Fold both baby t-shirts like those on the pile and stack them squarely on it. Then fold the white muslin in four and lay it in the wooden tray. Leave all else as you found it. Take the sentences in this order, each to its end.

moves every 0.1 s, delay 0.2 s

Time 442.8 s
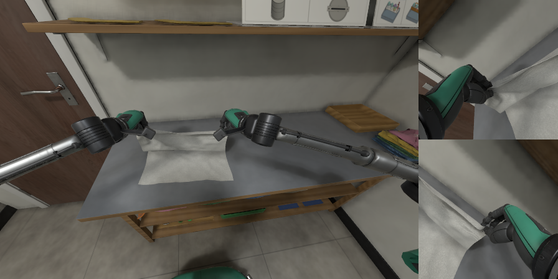C543 R522584352490591541478458588000t517549620i529554625m504553625r487549621l473551609e611556277 L447585348499590543502543410000t514459624i521447626m503450626r487453622l472451609e386557245 E491534

R499495510 L499496511502500500500
R500497508502500501500 L499497508502500500500
R500498505 L500497505
R500499502501500500500 L500498502
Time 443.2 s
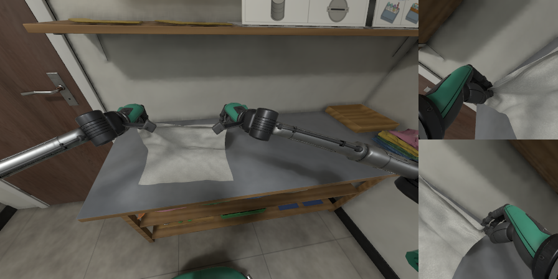C543 R522582358489589545479454586000t517549620i529554625m504553625r487549621l473551609e610556278 L446582353499589546502546411000t514459624i521447626m503450626r487453622l472451609e387557248 E491534

hold
L499500500
hold
hold
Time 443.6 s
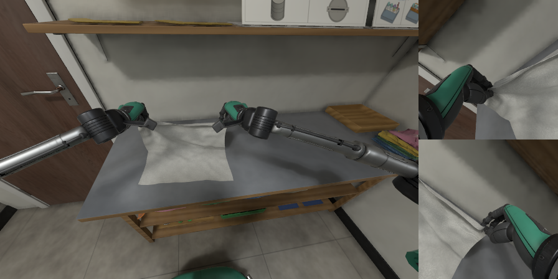C543 R521582359489588546479453586000t517549620i529554625m504553625r487549621l473551609e610556279 L446582354499588547502547412000t514459624i521447626m503450626r487453622l472451609e387557248 E491534

hold
R500501503 L500501503
R500503506 L500503506
R500505509 L500505509
R500506510 L499506510
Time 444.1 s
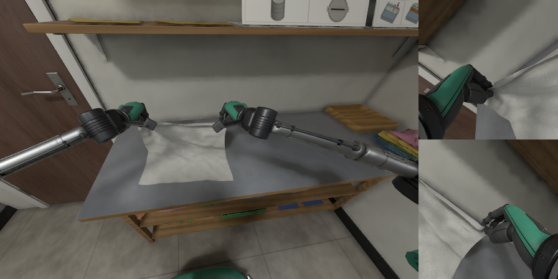C543 R521582360489588546479453586000t517549620i529554625m504553625r487549621l473551609e609557279 L446582356499588547502547412000t514459624i521447626m503450626r487453622l472451609e388557249 E491534

R500507510 L499506510500499500500
R500507508500501500500 L499506509
R500504505 L499504506
R500502501
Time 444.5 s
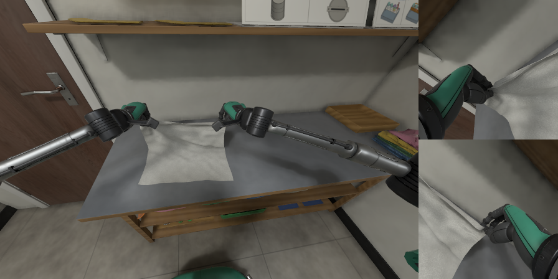C543 R521585364489588546479453586000t517549620i529554625m504553625r487549621l473551609e607558280 L446585360499588547503547412000t514459624i521447626m503450626r487453622l472451609e390559251 E491534

R500500496501500500500 L500499496501500500500
R501499490 L501499490
R501499485501500500500 L501499486502500500500
R501499481502500500500 L501499483
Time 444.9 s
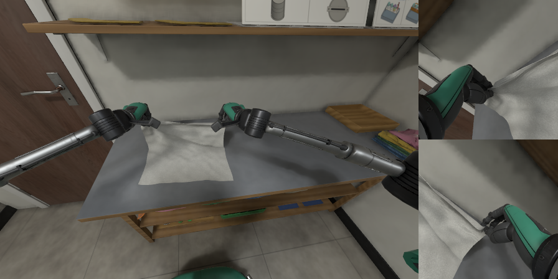C543 R521586363489588546480453586000t517549620i529554625m504553625r487549621l473551609e608558279 L446585360499588547503547412000t514459624i521447626m503450626r487453622l472451609e389559250 E491534

R502499480502500501500 L502499481502500501500
R502500479e509496492 L502499480e492496488
R502502478501500500500 L502501478501500500500
R502504478502500500500 L502504477502501500500
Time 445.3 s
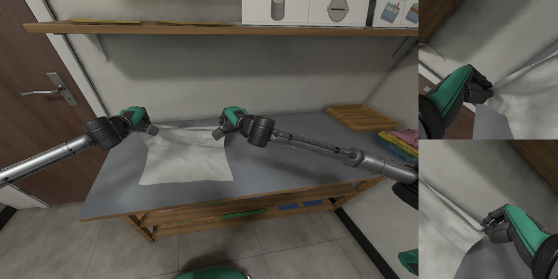C543 R522586356488587548480450585000t517549620i529554625m504553625r487549621l473551609e611558276 L446585352498587550503550413000t514459624i521447626m503450626r487453622l472451609e386559245 E491534

R503510476 L502510475502501500500
R503514475501500500500 L502514474502501500500
R502516475502500501500 L502517475
R502517477 L502518476501501500500
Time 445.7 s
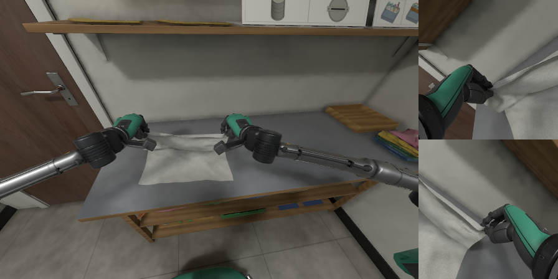C543 R523589346488586550480449583000t517549620i529554625m504553625r487549621l473551609e615559271 L447588342498585552502552415000t514459624i521447626m503450626r487453622l472451609e383559238 E491534

R502519479501500500500 L502519478501501500500
R502520481501500500500 L501520480501501500500
R502520482 L501521482501502500500
R501520484 L501521483
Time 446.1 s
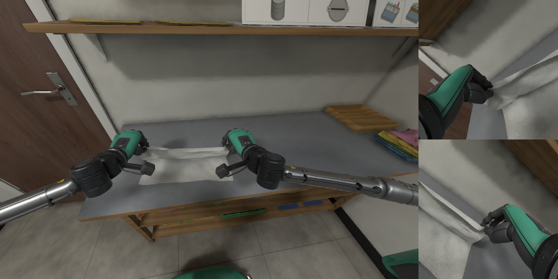C543 R524597336488584552480446582000t517549620i529554625m504553625r487549621l473551609e617561266 L448596332499584554501554416000t514459624i521447626m503450626r487453622l472451609e381560231 E491534

R501519487 L501520486
R501517490e500503498 L500518489e499501496
R501515491 L500516490
R501513493 L500514491
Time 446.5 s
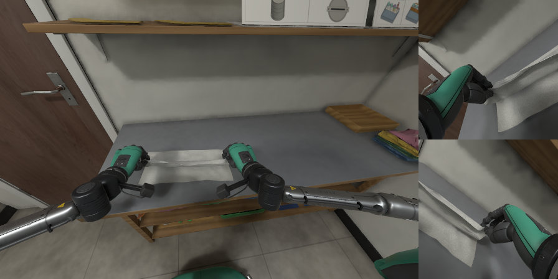C543 R524605330487584552480446582000t517549620i529554625m504553625r487549621l473551609e618563264 L449605325500584555500555416000t514459624i521447626m503450626r487453622l472451609e381561227 E491534

R501513493 L500514492
R501512494 L500513493
R500509496 L500510495
R500507498 L500508497
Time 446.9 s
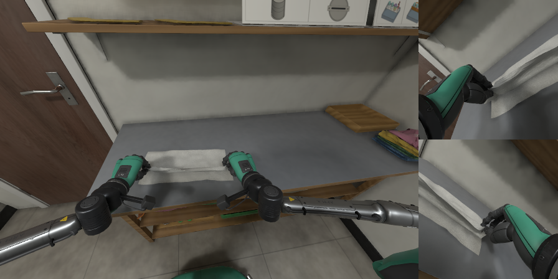C543 R524611326487584552480446582000t517549620i529554625m504553625r487549621l473551609e617565263 L449611322500584554500554416000t514459624i521447626m503450626r487453622l472451609e381563225 E491534

R501505499 L500505499
R501503499 L500503499
hold
R500501500 L500501500
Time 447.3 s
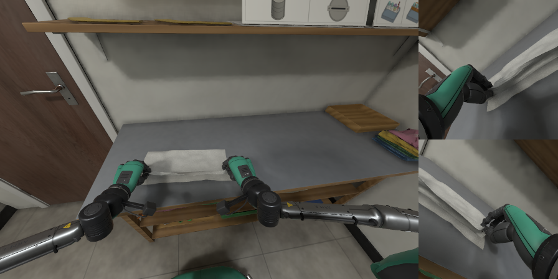C543 R524614325487584552480446582000t517549620i529554625m504553625r487549621l473551609e617566262 L449614320500584554500554416000t514459624i521447626m503450626r487453622l472451609e381564225 E491534

hold
hold
R500499500501500500500
hold
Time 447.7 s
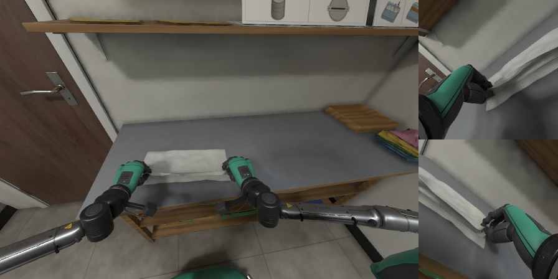C543 R524614325487584552480446582000t517549620i529554625m504553625r487549621l473551609e617566262 L449614320500584554500554416000t514459624i521447626m503450626r487453622l472451609e381564225 E491534

hold
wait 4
R501500498 L500500498
R501501496499500500500 L500500497499500501500
R501502493498501500500 L500501495498500501500
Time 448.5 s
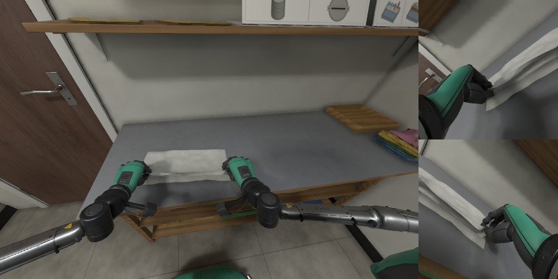C543 R524614325487584553480445581000t517549620i529554625m504553625r487549621l473551609e617566262 L449614320500584554500554416000t514459624i521447626m503450626r487453622l472451609e381564225 E491534

R501503491498501500500 L500502494498500500500
R500503491498500499500 L500503493498499500500
R500502492 L500502494498499500500
R501502493499500500500 L501502495498500500500
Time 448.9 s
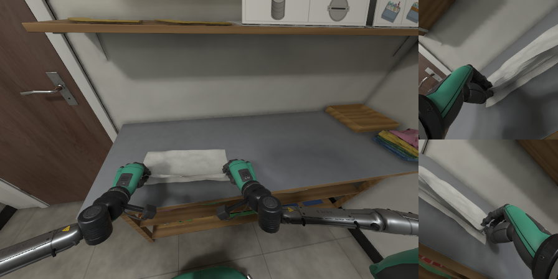C543 R525615322488585551480448583000t517549620i529554625m504554625r487549621l473551609e617566262 L449615318500585552500552415000t514459624i521447626m503450626r487453622l472451609e381563224 E491534

R501502495499500500500 L500501496
L500500498499500500500
R500500499 L500500499
hold
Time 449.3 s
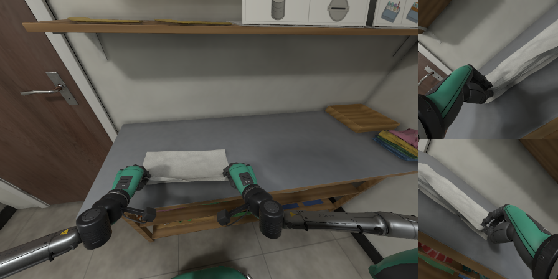C543 R525616320488586550480449584000t517549620i529554625m504554625r487549621l473551609e618566261 L449616316500587550500550413000t514459624i521447626m503450626r487453622l472451609e381563224 E491534

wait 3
R500499500499500500500t502520489i491484493m500492496r500501500l499501501 Lt505466483i498522490m501509495r500499500l500499500
R500500499t500506496i492492496m500500498r500508501l499507501 L500500500499500500500t503483492i499507497m501500498r500492501l498494501
R500500499498500500500t499486502i494505499m500509500r500515501l499514501 L500500499498500500500t502504499i500493499m501488500r500487500l499485501
R501501498497500499500t501478505i498510500m501513501r500513500l500518500 L499500499498499500500t502514500i500487499m501486500r500485500l500480500
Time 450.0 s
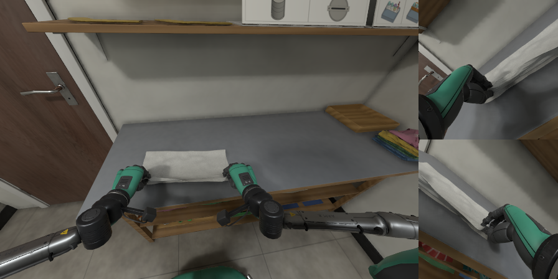C543 R525616319488586549480450584000t515549620i524556626m504554625r487549621l472552609e618566261 L449616316500587550500550413000t514459624i521447626m503450626r487452622l472450609e381563224 E491534

R501500498496500499500t502475505i499511500m501512501r501508499l501512499 L499500498496499500500t502518501i500487499m500486500l501487500
R500500497495500499500t500484503m500507501r500506499l501506499 L501500497495500500500i500489499m500492500r500491500l501493499
R500500497494500499500t500495500i500503500m500502500 L501500496494500500500t500505500i500496500m500497500l501498500
R500500497493500498500m500499500 L500501496493500500500
